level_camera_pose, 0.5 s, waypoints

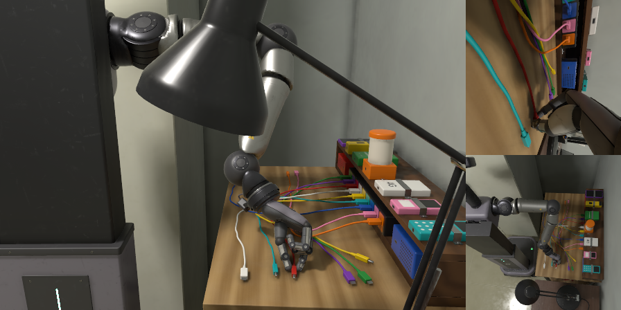R 104 380 610, -5 81 -59, 100 0 -8, 0, tips 12 32 105, 13 50 106, 5 37 63, -8 34 55. Base. Camera 392, 0 28 96, 100 1 0
R526595402495581441600500492000t500500500i500500500m500500500r500500500 B500500500

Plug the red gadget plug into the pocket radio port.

R533583415505581441600501510000t501508497i502491497m500500495r500500496
